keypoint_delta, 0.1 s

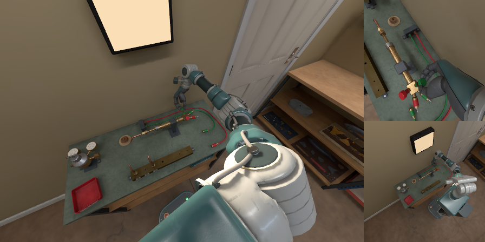R 2 580 504, 25 79 -57, -74 53 42, 17, tips 14 32 124, 24 63 125, 6 63 125, -10 43 56, -22 41 51. Base. Head -35 55. Camera 751, 0 82 57, 100 0 0

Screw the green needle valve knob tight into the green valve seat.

R502503498489509506511493493t501513496i499493498m500493498r500500500l500500500 B500500500
